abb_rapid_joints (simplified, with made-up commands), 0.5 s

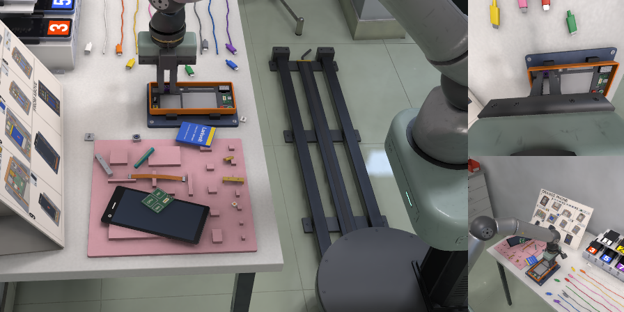R joints 1 40 -20 87 15 55 66, 605 -138 30, 0 0 -100, -100 0 0, 11. Torso joints 415. Camera 645 898 918, -13 -68 -72, -99 10 8
MoveAbsJ [0.6,40.2,-19.5,87.0,15.3,55.3,65.6], v10, fine, tool0;
g_MoveTo 11.2;
Set_torso [414.6];

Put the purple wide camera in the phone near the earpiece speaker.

MoveAbsJ [0.7,40.3,-19.5,87.1,15.3,55.1,65.5], v10, fine, tool0;
g_MoveTo 18.5;
